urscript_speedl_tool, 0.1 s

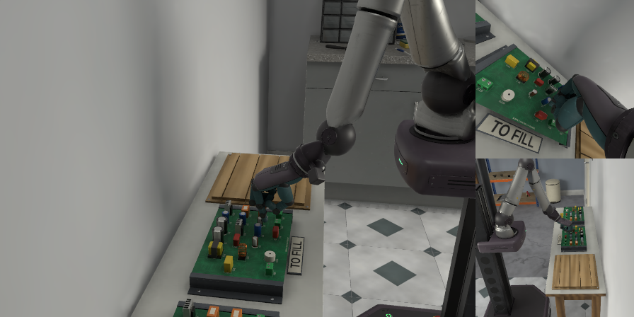R 58 528 911, -9 99 10, -98 -10 17, 0, tips 21 44 80, 18 48 125, 6 44 74, -10 40 66, -22 38 59. Base. Camera 586, 0 39 92, 100 1 0

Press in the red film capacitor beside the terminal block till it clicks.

speedl(in_tool([0.004, -0.039, 0.029, 0.00, 0.00, 0.00]), a=5)
rq_move(255)
set_thumb([0.000, 0.000, 0.000])
set_index([0.000, 0.000, 0.000])
set_middle([0.000, 0.000, 0.000])
set_ring([0.000, 0.000, 0.000])
set_little([0.000, 0.000, 0.000])
set_base([0.000, 0.000, 0.00])
